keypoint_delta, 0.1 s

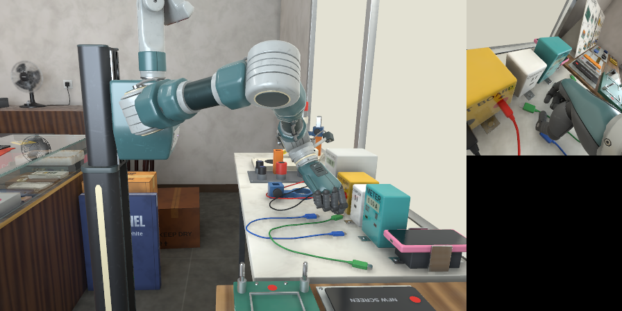R 254 333 805, 18 98 6, 42 -2 -91, 9, tips 17 30 106, 18 64 108, 6 43 74, -10 41 65, -22 39 59. Base. Camera 358, 0 22 97, 100 -1 0

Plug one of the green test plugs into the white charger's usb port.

R499507498500499504500500514t500501500i500500500m500500499r500500500l500499500 B500500500
